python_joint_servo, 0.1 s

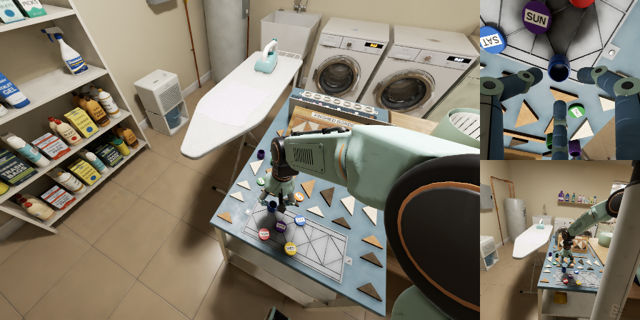R joints -42 27 100 -9 46 -43, 352 341 82, 0 0 -100, -3 100 0, 47, tips 0 -31 147, 27 16 146, -27 16 146. Torso joints 202. Base. Camera 38 256 665, 51 38 -77, 60 -80 0
arm.servo_j([-0.742, 0.478, 1.740, -0.164, 0.799, -0.755])
arm.gripper.move(0.047)
arm.move_thumb(0.000, -0.031, 0.147)
arm.move_index(0.027, 0.016, 0.146)
arm.move_middle(-0.027, 0.016, 0.146)
torso.move(0.202)
base.move(0.000, 0.000, 0.000)

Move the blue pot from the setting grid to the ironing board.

arm.servo_j([-0.734, 0.511, 1.756, -0.172, 0.749, -0.752])
arm.move_thumb(0.000, -0.031, 0.146)
arm.move_index(0.028, 0.016, 0.146)
arm.move_middle(-0.028, 0.016, 0.147)
